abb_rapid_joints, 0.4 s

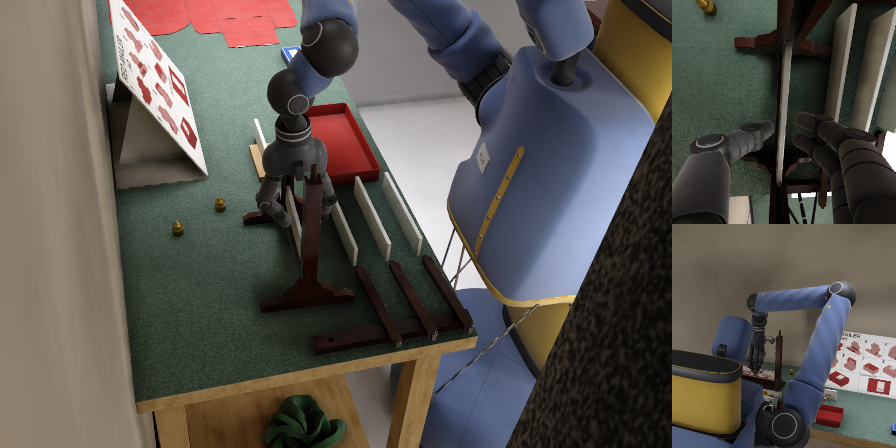R joints 137 10 -108 106 -67 45 8, 601 113 113, -7 0 -100, -100 2 7, 26, tips 0 -25 176, 15 24 178, -15 23 178. Torso joints 321. Base. Camera 830 1099 1010, -22 -71 -67, -97 24 6
MoveAbsJ [136.7,10.4,-108.3,106.0,-67.0,45.1,8.0], vmax, fine, tool0;
g_MoveTo 26.0;
Set_thumb [0.0,-24.8,176.0];
Set_index [15.2,24.2,177.7];
Set_middle [-15.2,23.2,178.0];
Set_torso [320.5];
Set_base [0.0,0.0,0.0];

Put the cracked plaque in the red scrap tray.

MoveAbsJ [135.1,10.5,-108.2,107.3,-66.3,43.0,9.3], vmax, fine, tool0;
g_MoveTo 14.4;
Set_thumb [0.0,-18.7,176.0];
Set_index [15.2,18.1,177.7];
Set_middle [-15.2,15.6,178.1];
Set_base [0.0,0.1,0.0];
